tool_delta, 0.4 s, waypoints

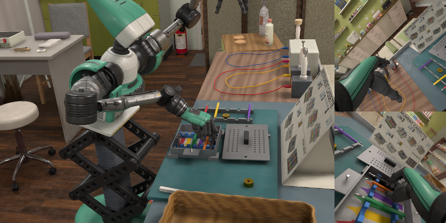R 86 721 1272, 19 98 -1, 94 -18 -27, 12, tips 15 33 124, 24 60 126, 7 61 125, -10 42 60, -22 40 54. L 237 356 1681, 0 100 0, -93 0 38, 96, tips 15 12 123, 21 -106 124, 4 -106 125, -13 -107 122, -28 -104 102. Base. Camera 765, -3 43 90, 100 8 0

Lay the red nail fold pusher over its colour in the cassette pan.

R513502473501499500501t500500500i500500500m500501500r500499503l501499502 L500500500 B500500500
